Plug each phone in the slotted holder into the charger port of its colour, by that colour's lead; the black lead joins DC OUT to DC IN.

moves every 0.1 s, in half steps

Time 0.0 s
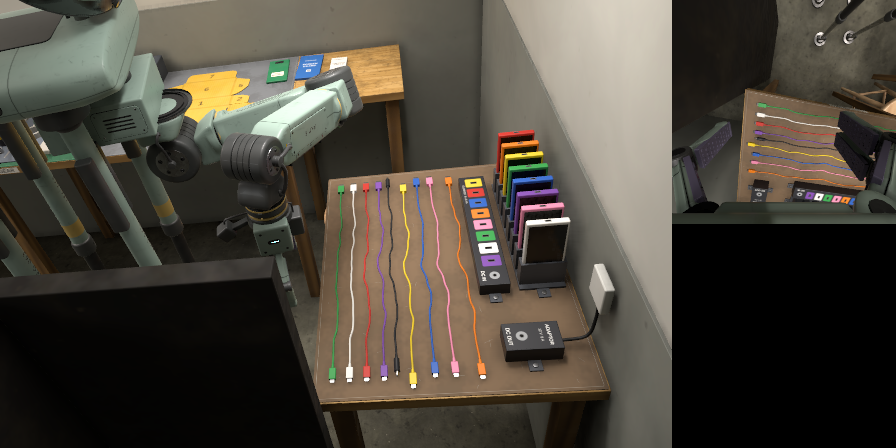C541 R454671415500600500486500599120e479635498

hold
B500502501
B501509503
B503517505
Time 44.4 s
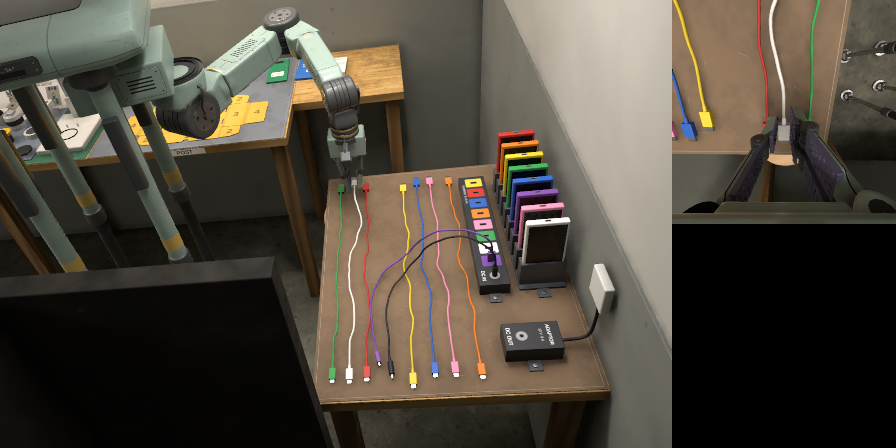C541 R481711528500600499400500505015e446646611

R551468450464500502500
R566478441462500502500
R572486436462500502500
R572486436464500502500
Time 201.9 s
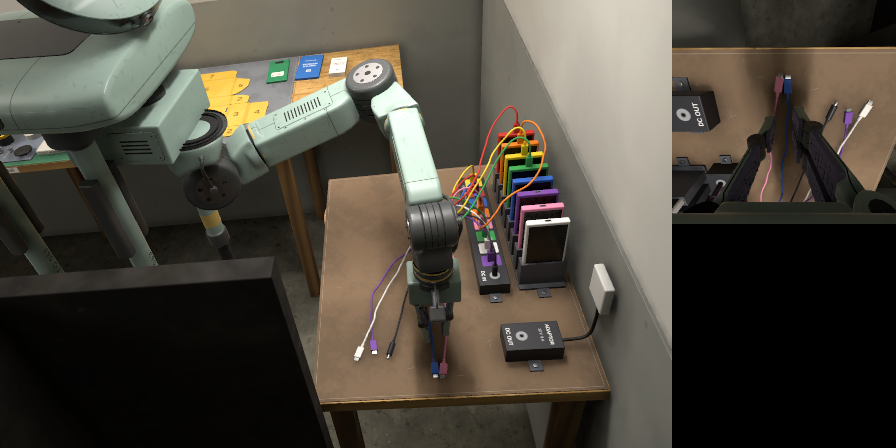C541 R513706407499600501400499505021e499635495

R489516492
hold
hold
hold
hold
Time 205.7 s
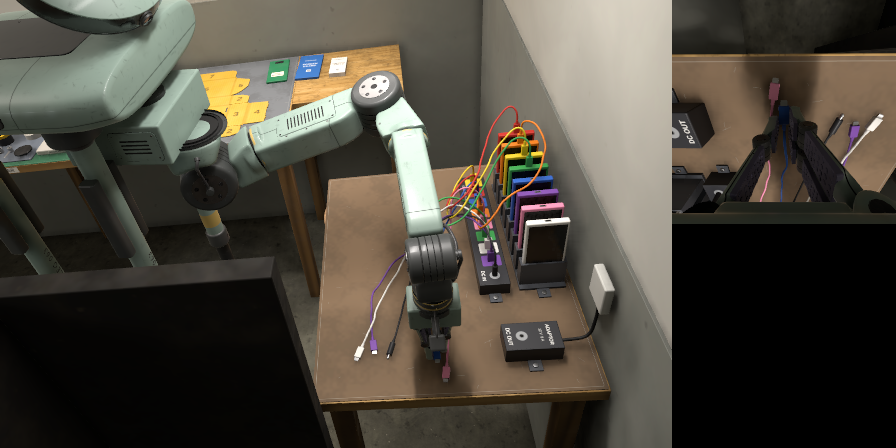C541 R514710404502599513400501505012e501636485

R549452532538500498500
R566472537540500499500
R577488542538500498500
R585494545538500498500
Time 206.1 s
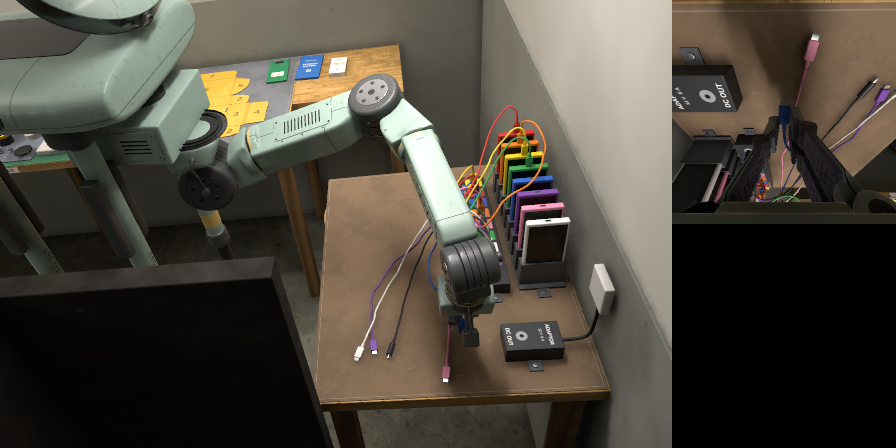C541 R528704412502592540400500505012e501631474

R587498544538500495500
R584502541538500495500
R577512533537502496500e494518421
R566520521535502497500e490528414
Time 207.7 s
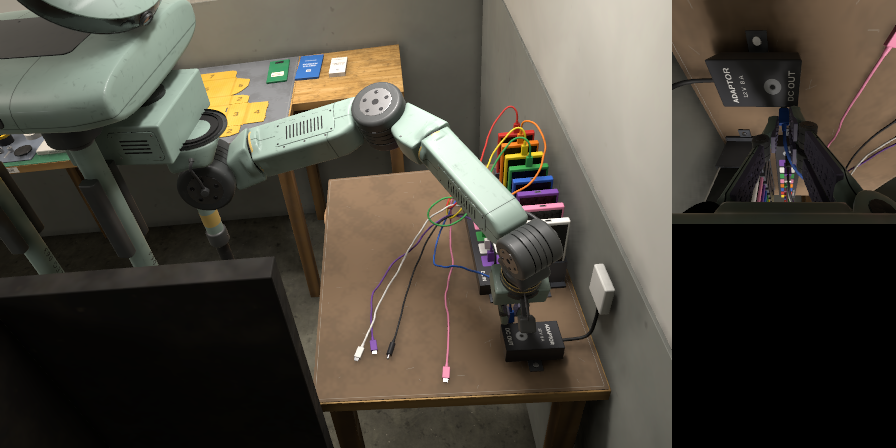C541 R548708415502595530400501505012e501634472

R499500489471500502500
R498500492
R498498496
R498494501
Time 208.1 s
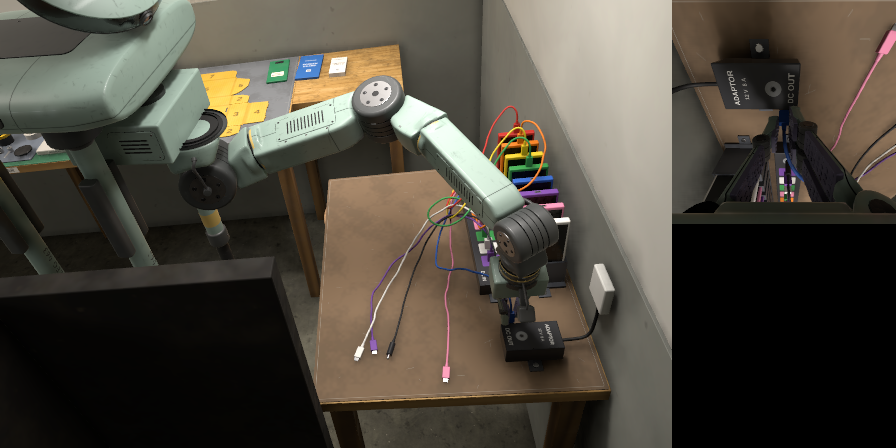C541 R548707415502598522400501505012e501635478

R498484505
R499474507
R500480504
hold
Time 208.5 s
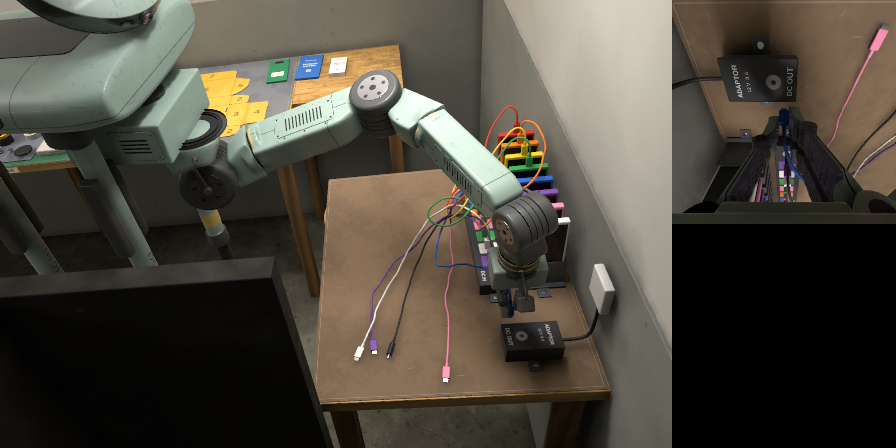C541 R548703416502598520400501505012e501633480

hold
hold
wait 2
R499476507503500501500
R500448516
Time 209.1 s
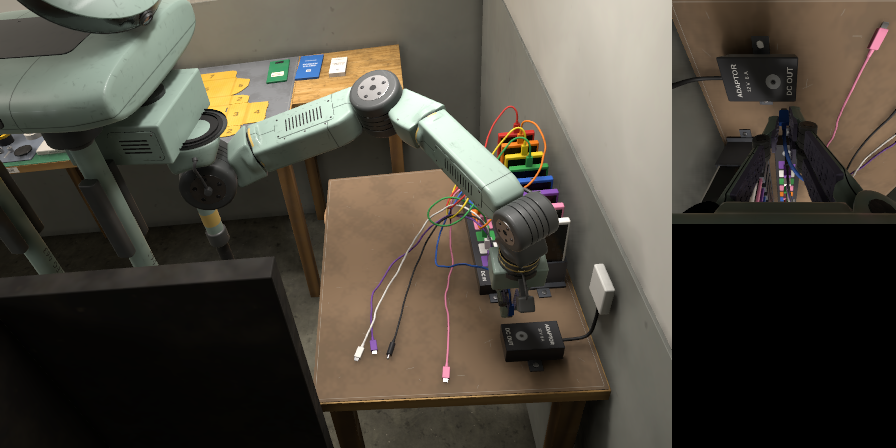C541 R548702416502598521400501505012e501632480

R499420523504500500500
R499408528506500499500
R501402531507500501500
R502404538507500501500
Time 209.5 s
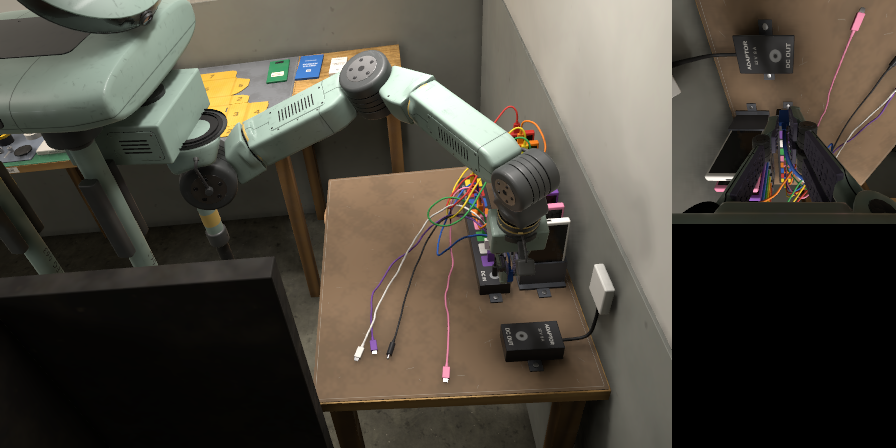C541 R548684422502597525400501505012e497623482

R506408549507500501500
R511414562507500501500
R517430575507500501500
R525446584507500501500
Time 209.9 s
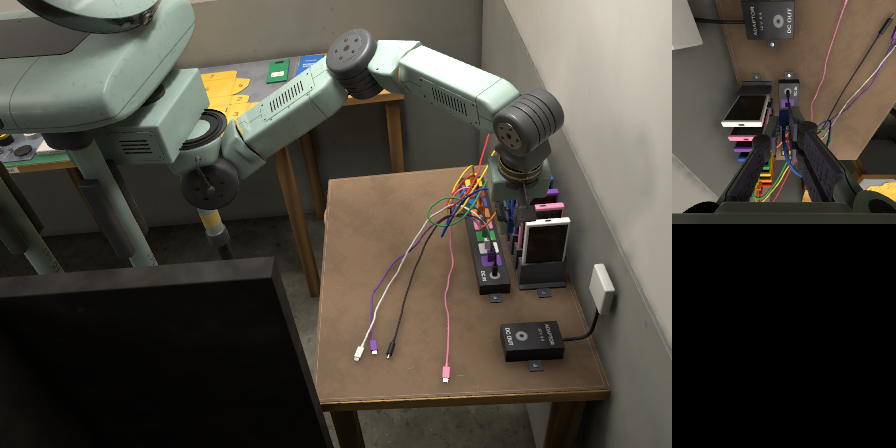C541 R550666434502596529400500506012e493615487

R530464593506500499500
R533476600506500499500
R535488599506500499500
R537494598506500499500
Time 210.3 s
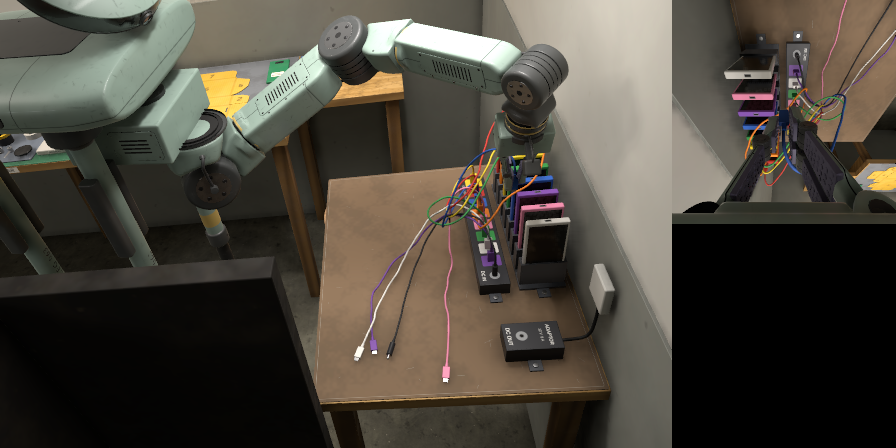C541 R557660454502594533400500506012e490612496

R536506596
R537518594
R533538571
R531554545
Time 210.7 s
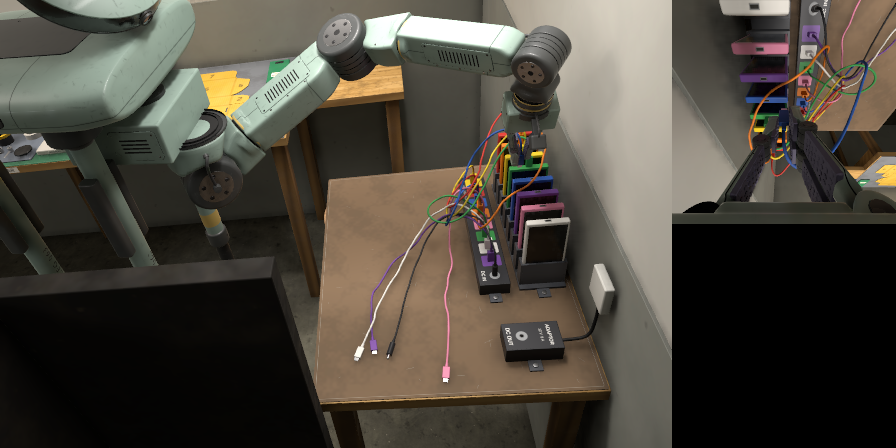C541 R565664473502594534400501505012e489615504

R529544521
R532528508
R527510499
R520504499
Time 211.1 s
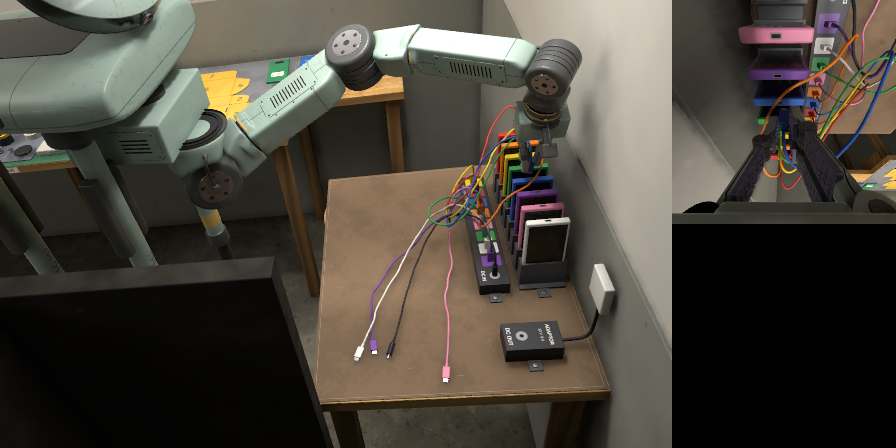C541 R571671476502594534400501505012e492620502

R511500499
hold
hold
R500500500
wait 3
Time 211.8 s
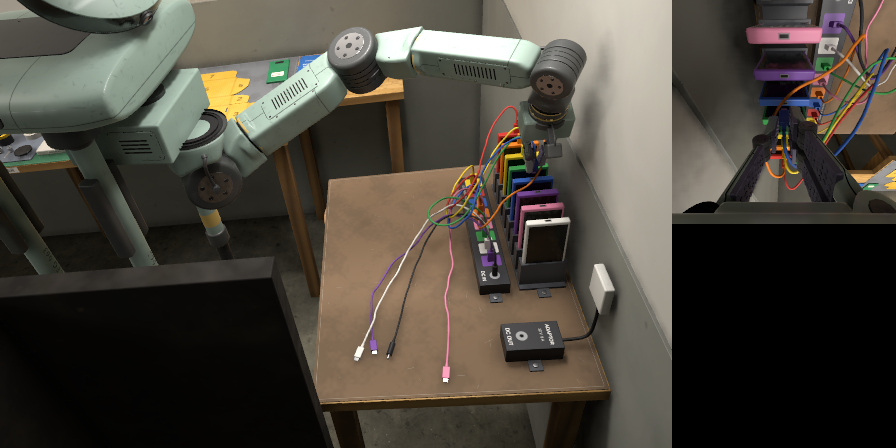C541 R572671476503594534400501506012e493620501

R500502500501500502500
R500506500
R501512497501498502500
R501512497
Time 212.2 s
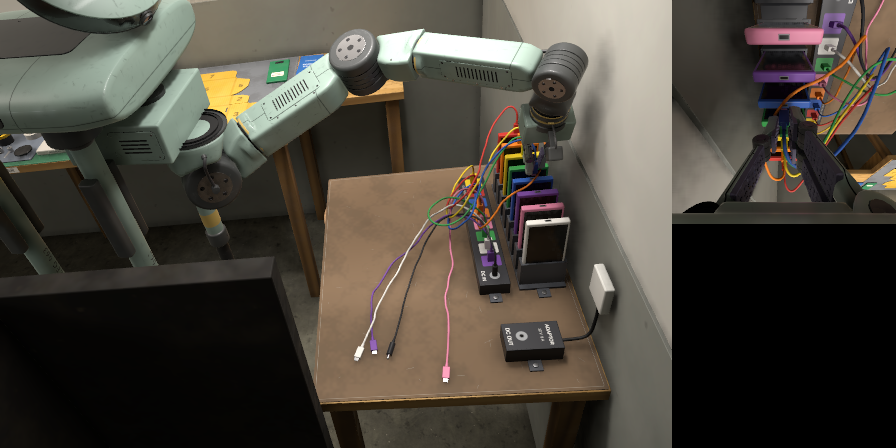C541 R572672475501594535400500505012e494621500

R499512498
R500512500
R501512502
R500512500
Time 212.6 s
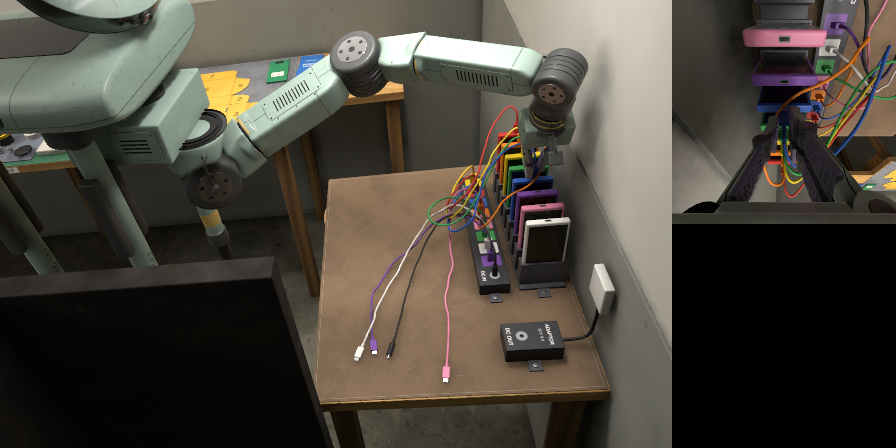C541 R572674475501594535400500505012e494622500

R500514500
R500518500
R500520500
R500522500
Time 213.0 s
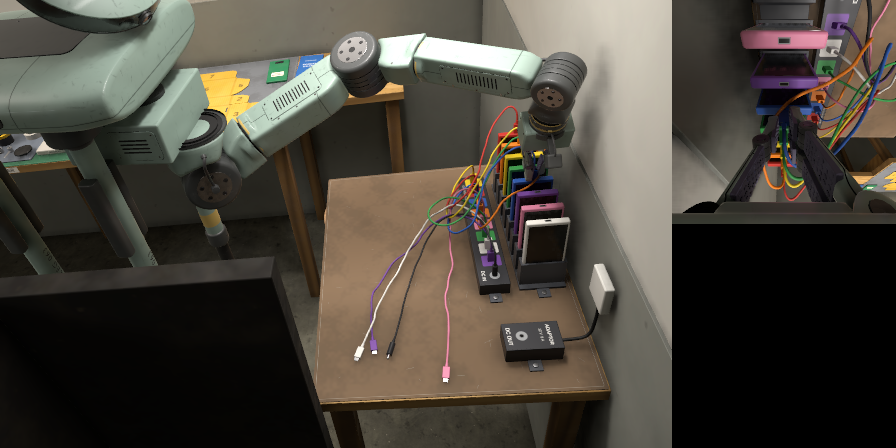C541 R572676475502594535400500505012e494623501

R500522500
hold
hold
R501512502499500503510
R500502500499500503509
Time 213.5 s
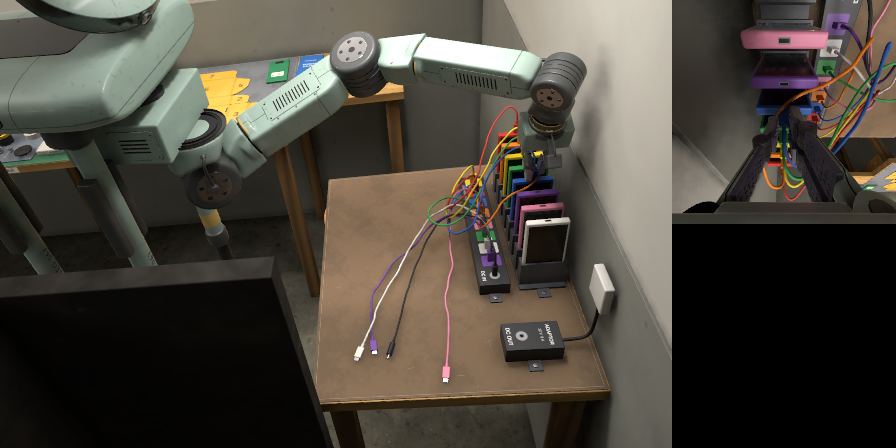C541 R572676475502594535400500505012e494623500

R500500500
hold
hold
hold
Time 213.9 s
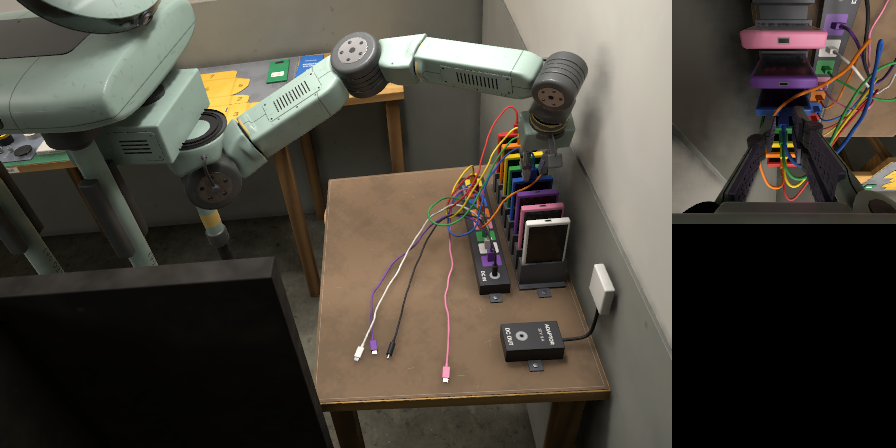C541 R572676475501594535400499505021e494623500

hold
hold
hold
hold
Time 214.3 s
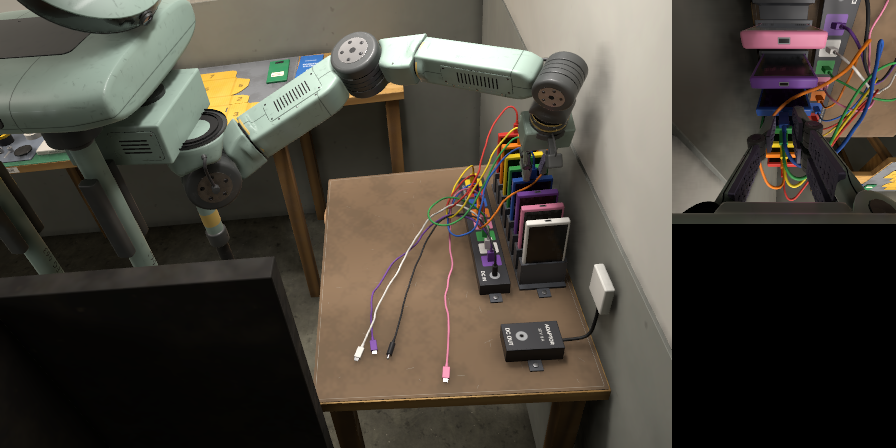C541 R572676475501594535400499505021e494623500

R499482478
R498460458
R498430449
R492414452
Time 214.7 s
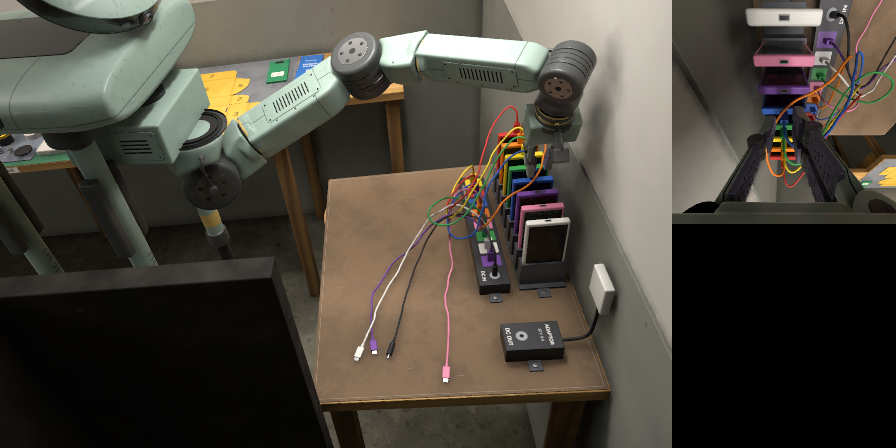C541 R572665467501594535400499505021e495620494

R466422446495500498500
R438450440488498499500
R419476439487496500500
R409492436485496501500
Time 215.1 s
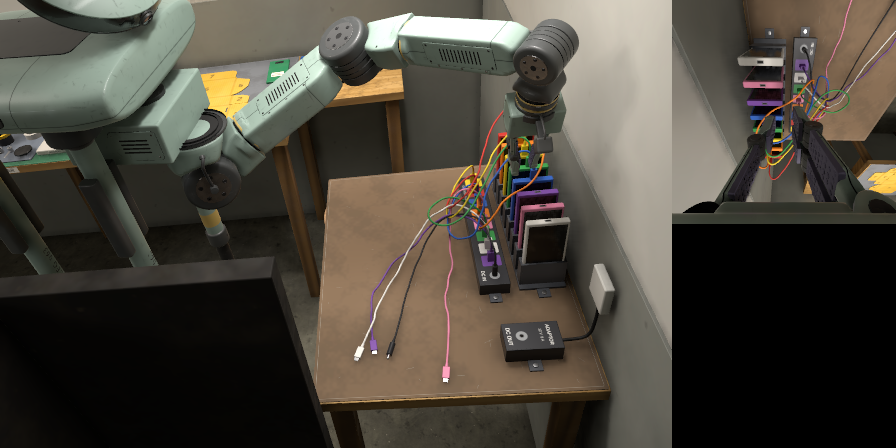C541 R559656455502596528400501503021e491613495

R406504435483496502500
R403506434483496502500e486500542
R401512435483494502500e491508539
R402520439483494502500e494512535
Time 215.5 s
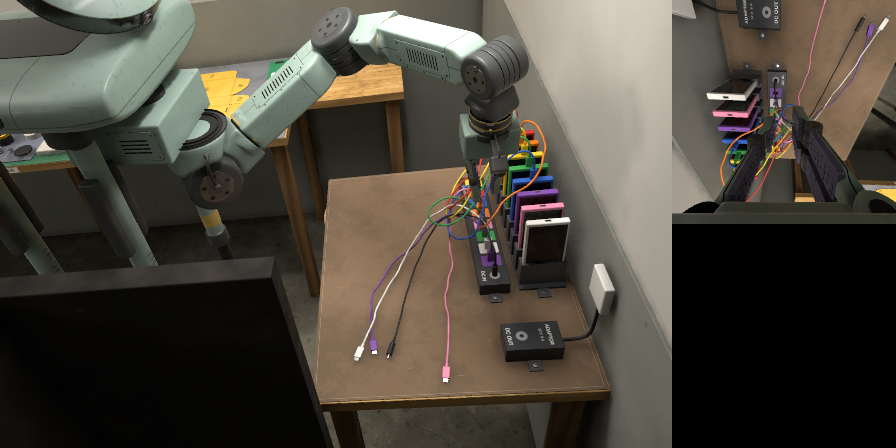C541 R538657441501599517400501500021e487611503

R402532444486496503500e503530535
R404542449486498503500e509538529
R407556455488498502500
R412564463489496501500
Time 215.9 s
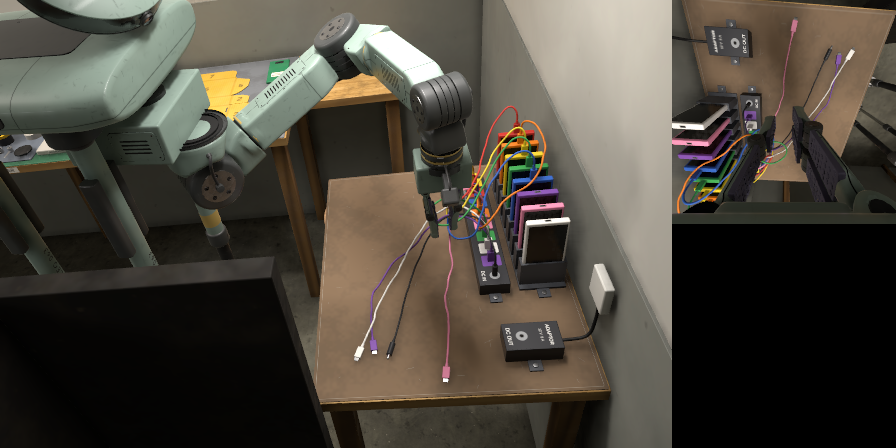C541 R519666431501600508400501499021e488616509

R416576470492496502500
R421584476492498502500
R429586482e521562514
R428590484495500503500e524570507
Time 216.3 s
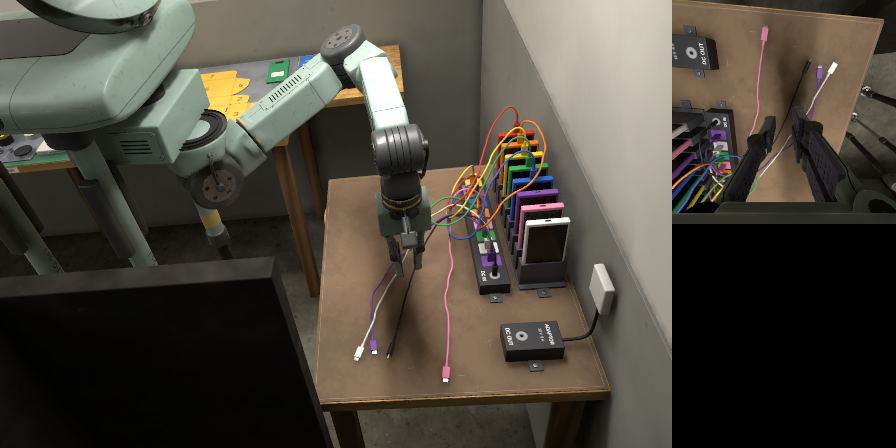C541 R503684426500600504400500497021e489624513

R428590484e520556503
R430586483496498500500
R438578486496498500500
R446568488
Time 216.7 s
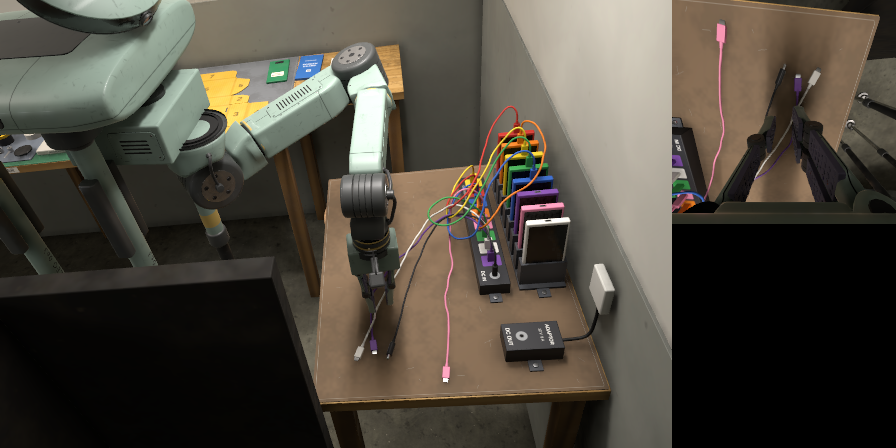C541 R489701423500600502400500496021e493633512

R459550492496500502500
R471534493
R486518499
hold
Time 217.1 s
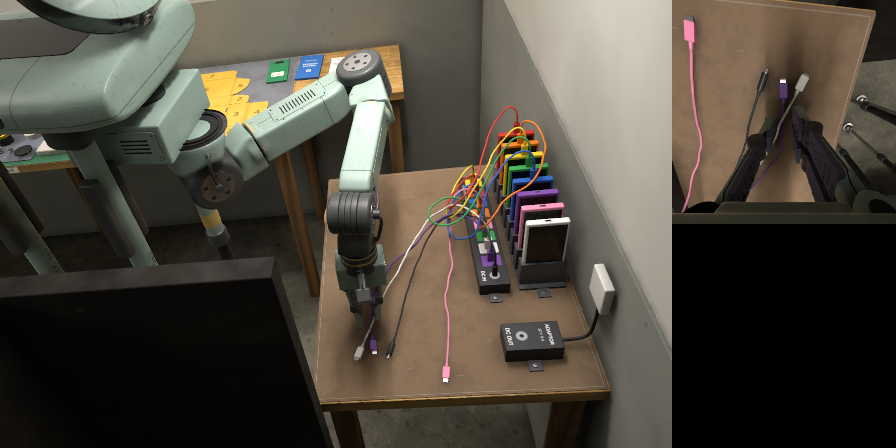C541 R484708422500600500400500496021e494636511

R500500500
hold
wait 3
R502508478500500500496
R502516453500498500500
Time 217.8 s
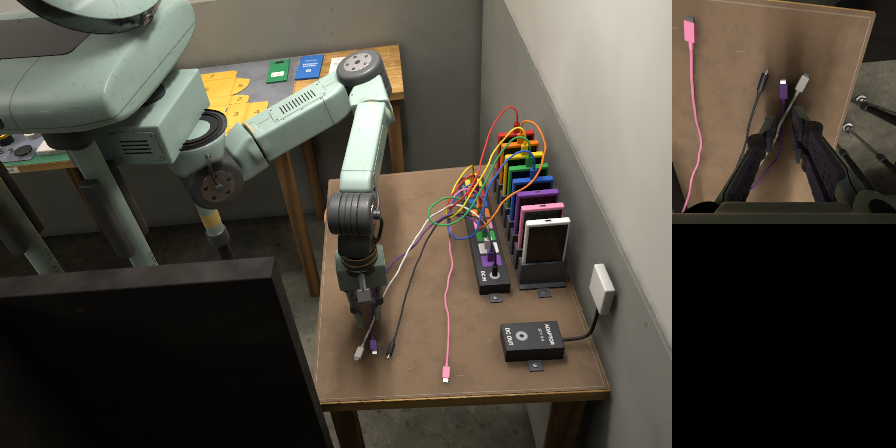C541 R484708421499600500400499496021e495636510

R501524431
R501528427499498498500
R502532444
R502534470
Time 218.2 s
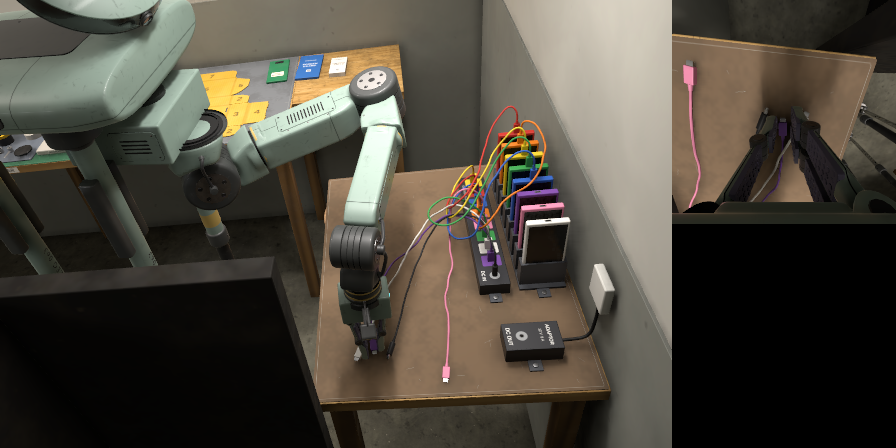C541 R485714407500600501400500495017e500639495

R502532487
R500526496
R500516500
R501510502
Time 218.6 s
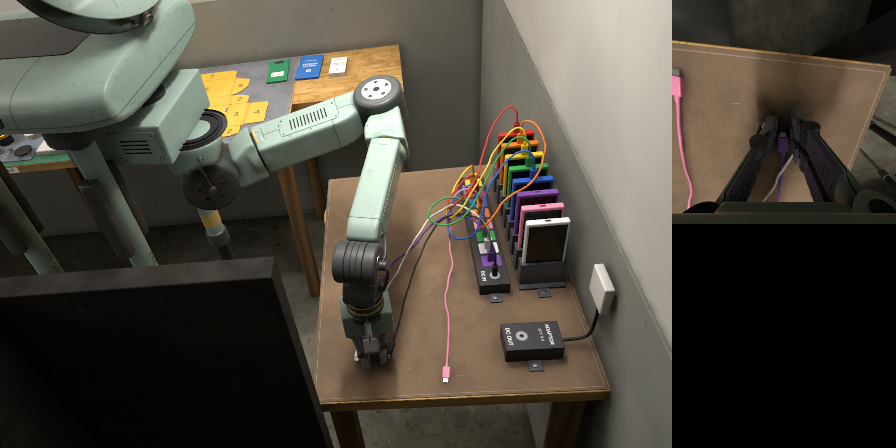C541 R485719405500600500400500495017e501642493

R500504509
R500504516
R500504525
R500500530
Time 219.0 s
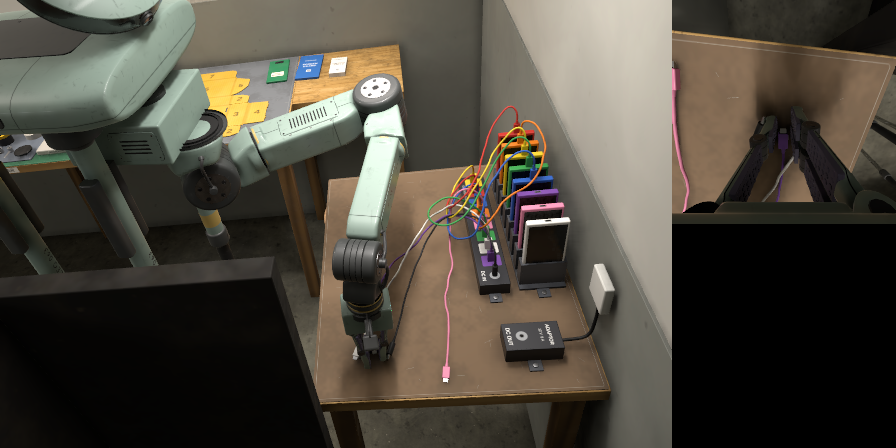C541 R485720408500600500400500495017e501642496

R499500532
R497500529
R500500525
R499500523
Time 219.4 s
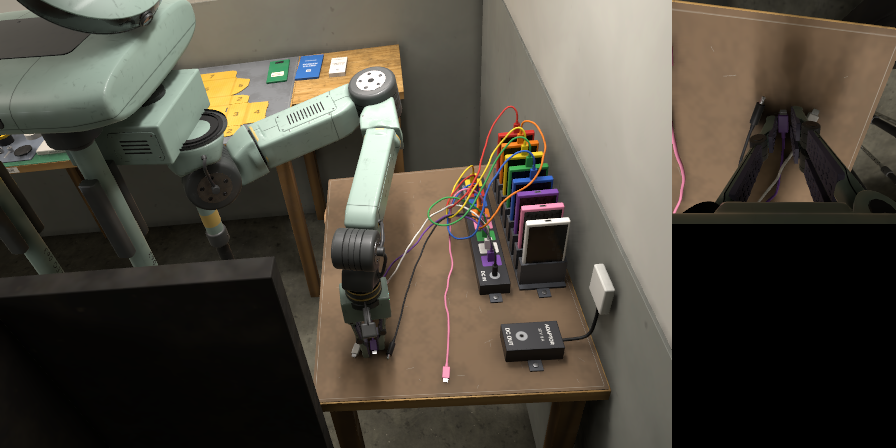C541 R484720414500600500400500495017e499641502

R500500516
R500500509
hold
hold
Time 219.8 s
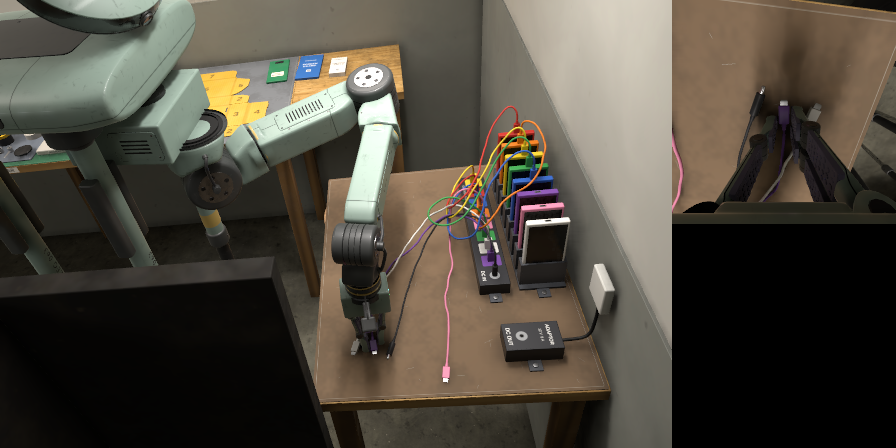C541 R484720417500600500400500495017e498641505

R500502500500500500483
hold
hold
hold
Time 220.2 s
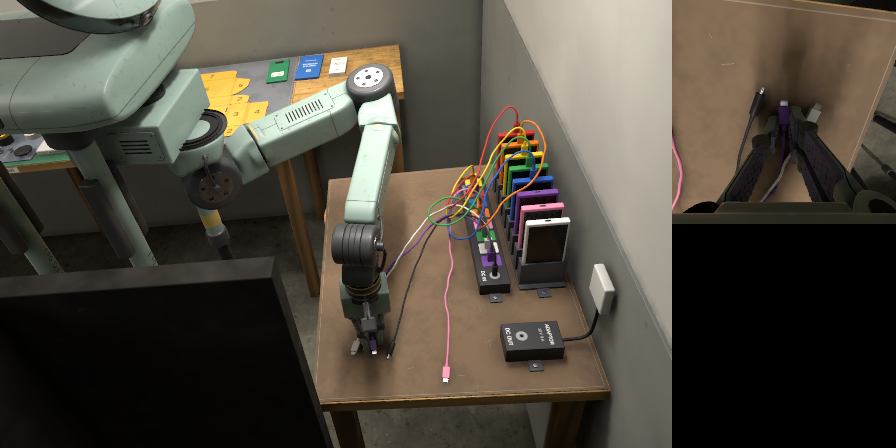C541 R484720417500600500400500495012e498641505

hold
hold
R500500500
hold
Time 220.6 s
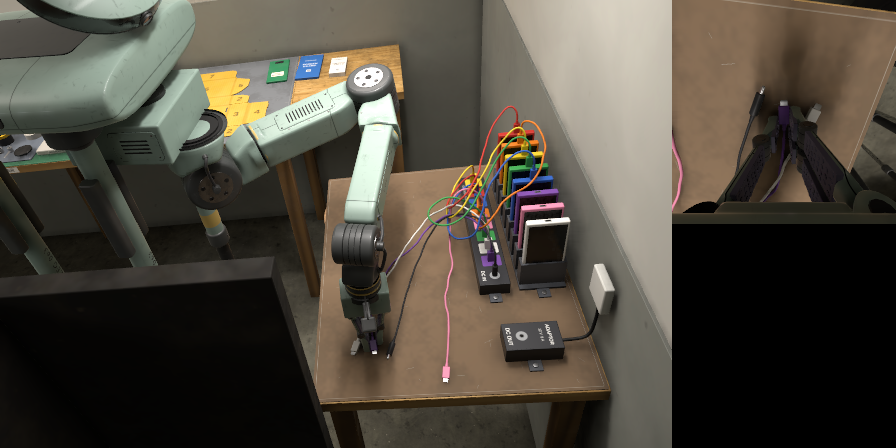C541 R484720417500600500400500495012e498641505

hold
R501478502509500500500
R504454507516502500500
R517434511525504500500
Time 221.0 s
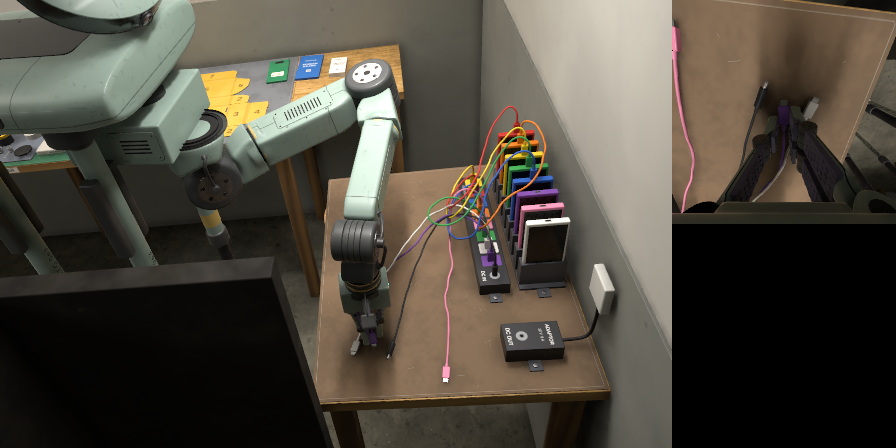C541 R485714418500600507400500496012e498637502

R534432513531504499500
R562450510532504501500
R586470508531504499500
R600490508530502500500
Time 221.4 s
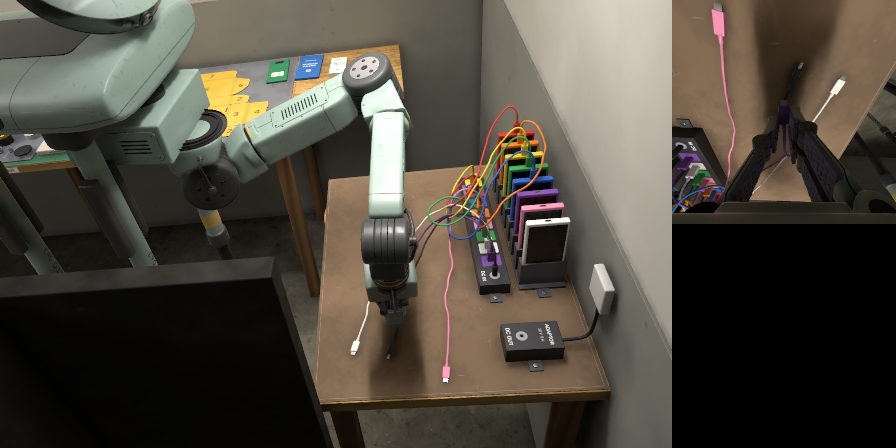C541 R499705420500596529400501499012e498630492

R604496508527504499500
R605500505526504497500
R603502506526504497500
R603502506526504497500
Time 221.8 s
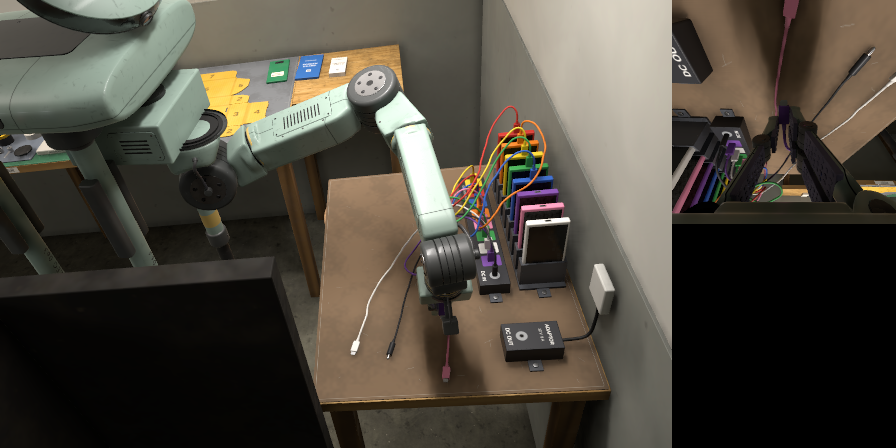C541 R521704421500588547400500501012e500630480

R606502507526504497500e502510428
R603500506526504497500e498506420
R600500505526504497500e497518418
R582510497523506497500e498534420
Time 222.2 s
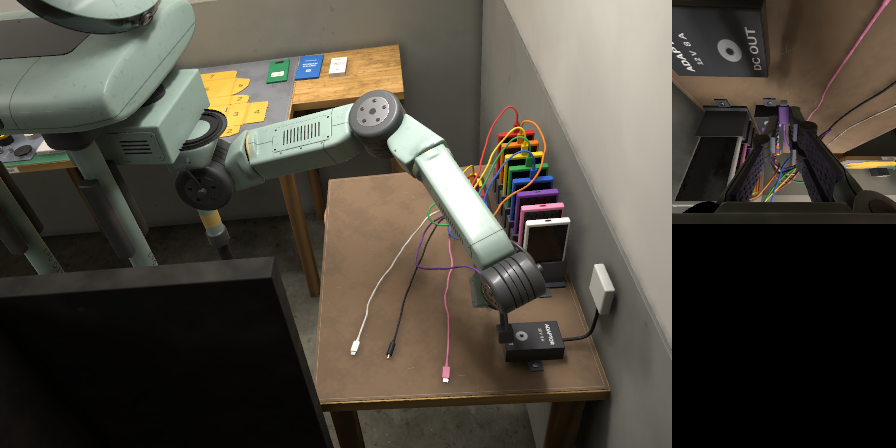C541 R542704422501578562400500502012e500634464

R562522489521506498500e496546420
R537528485519504497500e493542431
R517528484512504498500
R505518484506502499500
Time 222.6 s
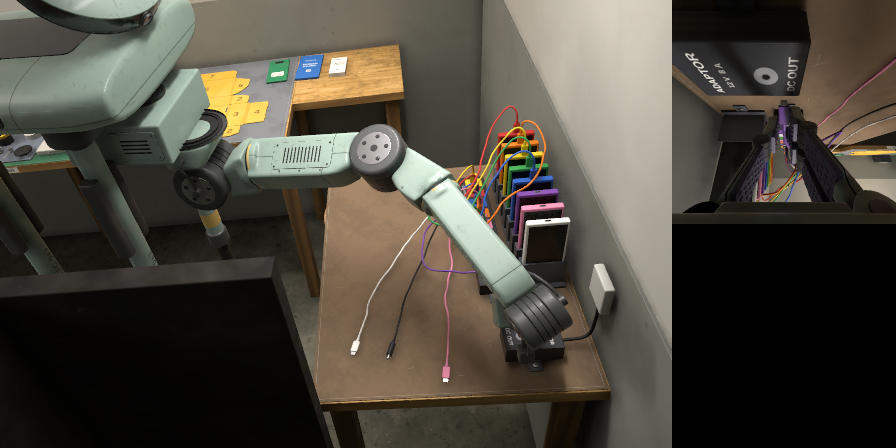C541 R548709419503571570400500505012e499642450

R500508484500502500500
R500498487484500500500
R500494487469500501500
R501492488460500501500
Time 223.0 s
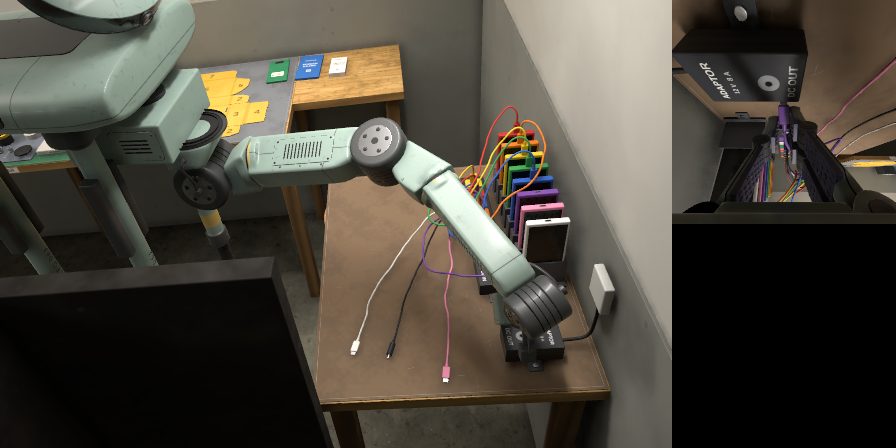C541 R548709417503579561400500505012e500641453

R499492485458500502500
R499494485458500502500
R499496485456500503500
R499500485456500503500
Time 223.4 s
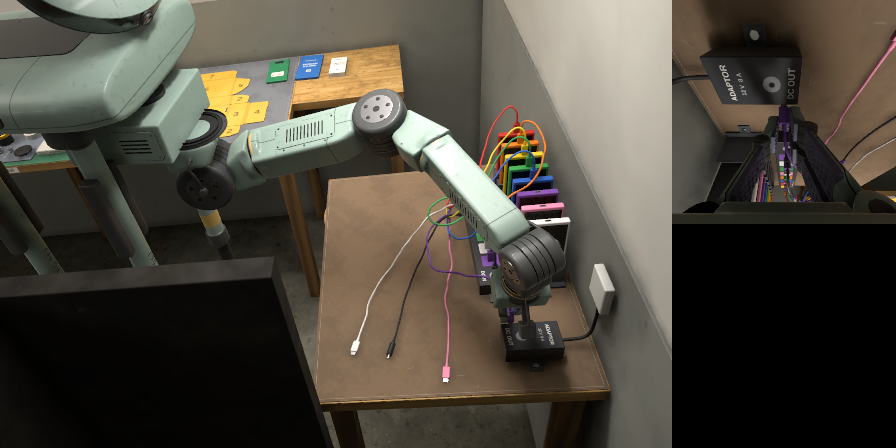C541 R548707415502593536400500505012e501636468

R500500487461500503500
R498500488473500501500
R498500492487500500500
R498498496
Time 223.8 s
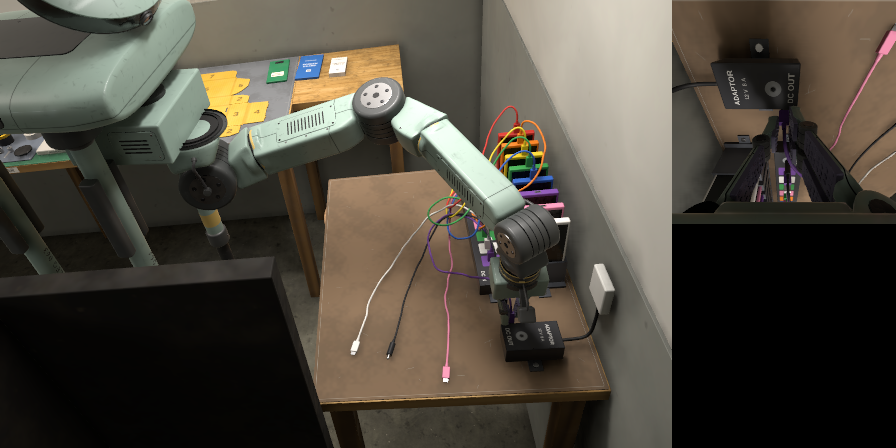C541 R548707415502597522400501505012e502636478

R498494501
R498484505
R499474507
R501482506
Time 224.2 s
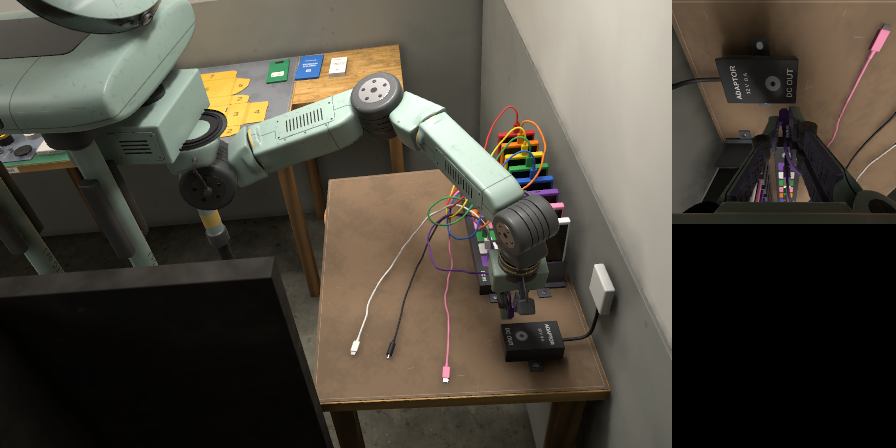C541 R548704416502598521400501505012e501634480

R501494502
hold
hold
R499474507
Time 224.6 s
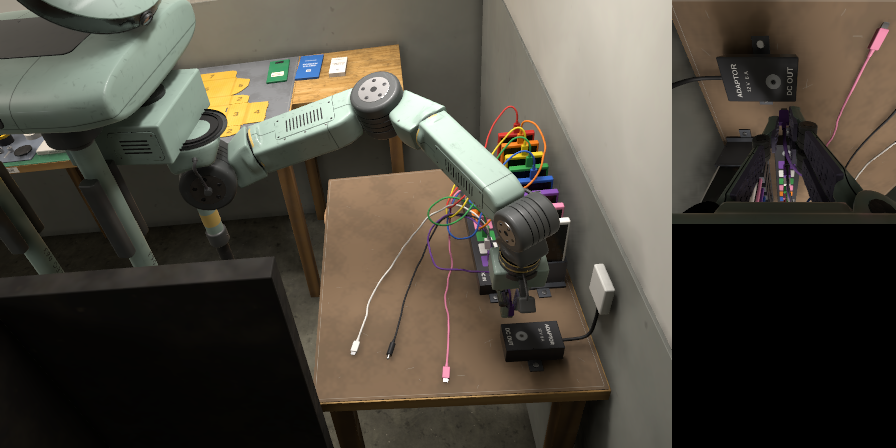C541 R548703416501598521400500505012e501634480

R499446514503500501500
R499418523504500500500
R499406528507500501500
R500400534507500501500
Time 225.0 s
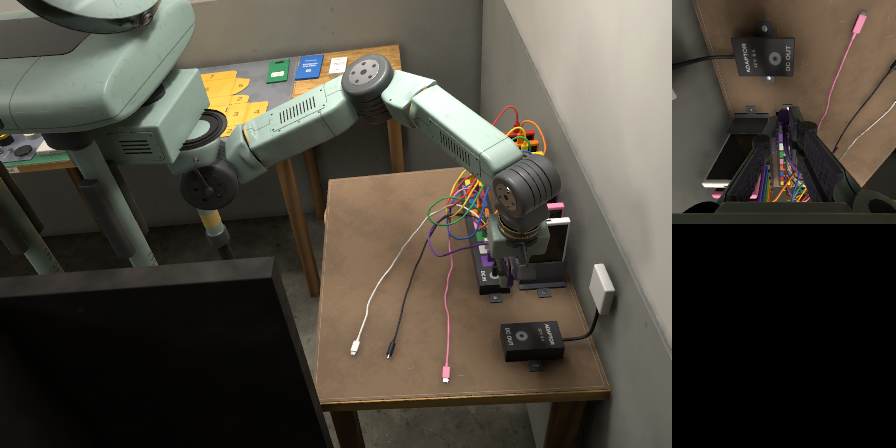C541 R548686421502597524400500505012e499626482

R502402538507500501500
R508404548507500501500
R514414556507500501500
R525430568507500501500
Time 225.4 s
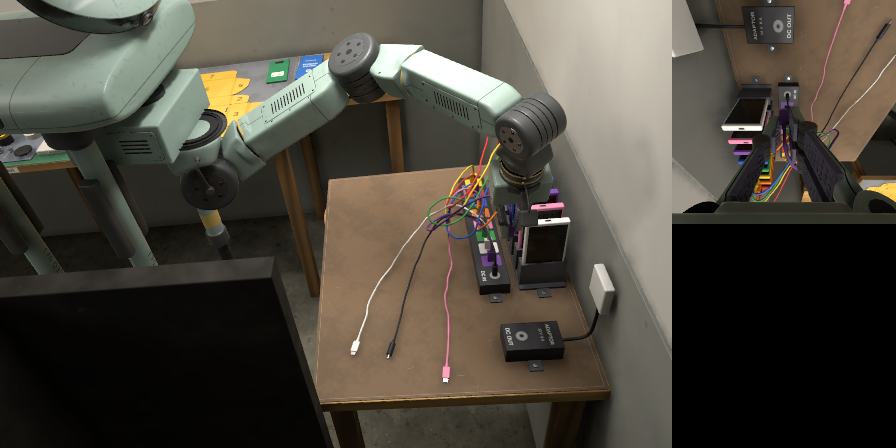C541 R550666432501596529400500505012e494617485

R535448581509500500500
R540468592508500498500
R542484595506500499500
R543500597504500500500
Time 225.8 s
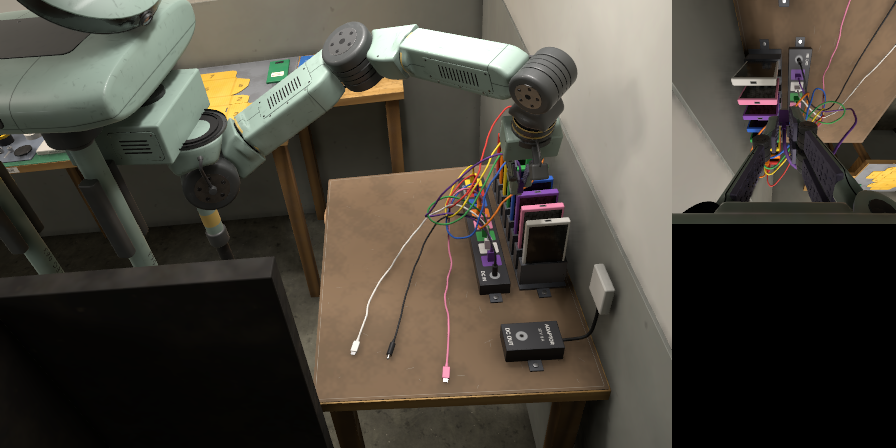C541 R559660451502594533400500505012e492614491

R541516594
R538538575502500499500
R531552549
R531546524
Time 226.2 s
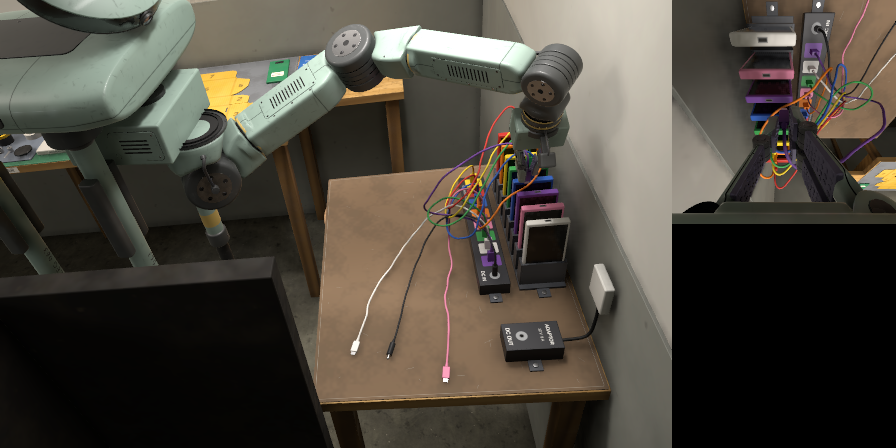C541 R566668465501594534400500505012e493618498

R532528508
R527512499
R522504499
hold
